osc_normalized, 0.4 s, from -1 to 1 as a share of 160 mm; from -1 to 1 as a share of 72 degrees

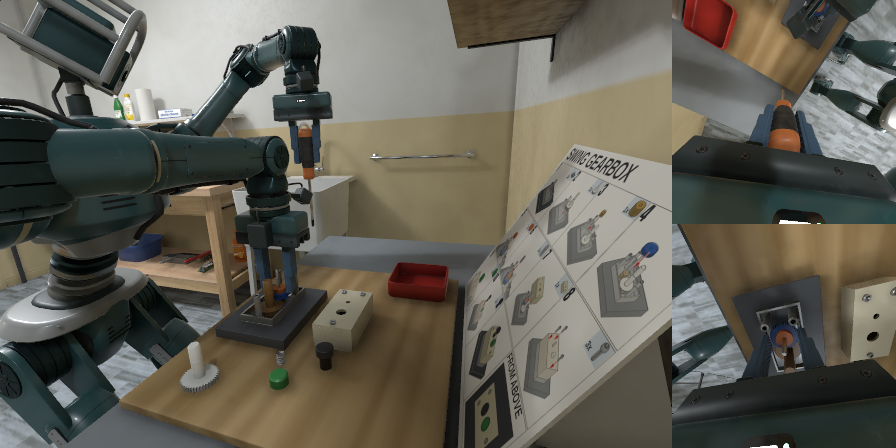R 428 -84 917, 0 0 -100, 99 -17 0, 36. L 442 101 1109, 0 -2 -100, -99 -13 0, 29. Base. Camera 641 -580 1159, -20 94 -26, 98 20 -6

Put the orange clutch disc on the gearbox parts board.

[0.001, 0.000, -0.003, 0.000, 0.000, 0.000, 1.00, 0.000, 0.000, 0.000, 0.000, 0.000, 0.000, 0.99, 0.000, 0.000, 0.000]
